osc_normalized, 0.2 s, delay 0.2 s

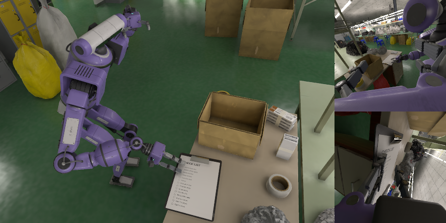R 572 -365 40, 91 -13 -39, 39 -6 92, 31. L 273 210 490, 41 -91 -7, -91 -41 3, 128. Camera 673 -983 1017, -16 70 -69, 99 15 -7

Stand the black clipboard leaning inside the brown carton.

[-0.125, 0.129, -0.059, -0.022, -0.187, 0.002, 0.45, 0.000, 0.000, 0.000, 0.000, 0.000, 0.000, -1.00]
